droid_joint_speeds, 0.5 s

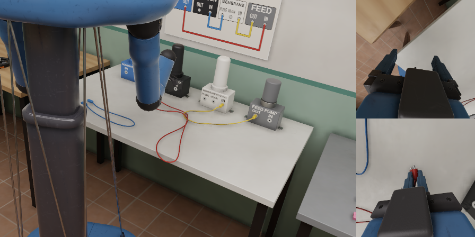R joints 5 17 93 21 -110 -89, 533 -182 858, 1 33 -94, 100 1 1, 13. L joints 16 17 100 6 -111 4, 536 320 885, 13 -7 -99, 29 -95 10, 94. Torso joints 666. Base. Camera -1014 -411 1593, 88 4 -48, 10 -99 10

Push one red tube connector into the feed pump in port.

[0.40, -0.21, 0.49, -0.24, -0.03, 0.33, 1.00, 0.00, 0.00, 0.00, 0.00, 0.00, 0.00, 0.00, 0.000, 0.000, 0.000, 0.000]
